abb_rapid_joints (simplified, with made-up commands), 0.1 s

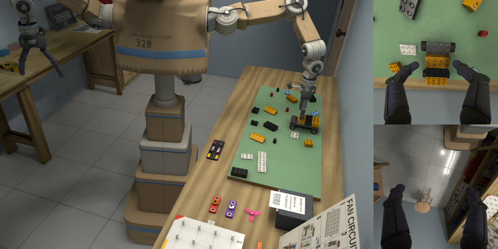R joints -38 147 45 85 -84 42 37, 404 -369 404, 0 0 -100, 0 100 0, 126, tips 0 -74 146, 0 74 147. L joints 53 112 -101 94 -43 11 66, 70 661 104, 1 0 -100, -99 16 -1, 72, tips 0 44 146, 0 -44 147. Torso joints 587. Base. Camera 1374 272 892, -82 -10 -57, -12 99 0
T_ROB_R: MoveAbsJ [-37.7,146.6,45.0,85.1,-84.1,41.7,36.9], v10, fine, tool0;
T_ROB_R: g_MoveTo 126.1;
T_ROB_R: Set_thumb [0.0,-74.4,146.1];
T_ROB_R: Set_index [0.0,73.6,146.7];
T_ROB_L: MoveAbsJ [52.6,111.9,-100.6,93.7,-42.7,10.8,65.9], v10, fine, tool0;
T_ROB_L: g_MoveTo 71.6;
T_ROB_L: Set_thumb [0.0,44.5,146.0];
T_ROB_L: Set_index [0.0,-43.8,146.7];
Set_torso [587.0];
Set_base [0.0,0.0,0.0];

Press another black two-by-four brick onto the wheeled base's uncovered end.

T_ROB_R: MoveAbsJ [-37.8,146.7,45.0,85.1,-84.0,41.8,36.9], v10, fine, tool0;
T_ROB_L: MoveAbsJ [56.2,113.7,-100.8,102.3,-45.6,4.9,83.5], v400, fine, tool0;
T_ROB_L: g_MoveTo 71.3;
T_ROB_L: Set_thumb [0.0,44.6,145.6];
T_ROB_L: Set_index [0.0,-43.4,146.7];
Set_base [-0.1,0.0,0.0];
